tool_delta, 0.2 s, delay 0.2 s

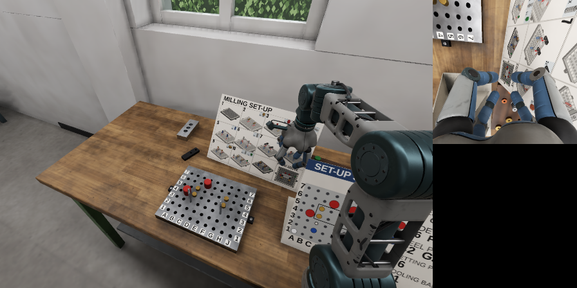R 266 528 489, 1 100 7, 89 -4 45, 42, tips 0 -31 157, 31 0 157, 0 31 157, -30 0 158. Base. Head 24 43. Camera 1552, 0 68 73, 100 0 0

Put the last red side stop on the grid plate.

R439583490499504517501t500500500i500500500m500500500r500500500 B500500500 E500500
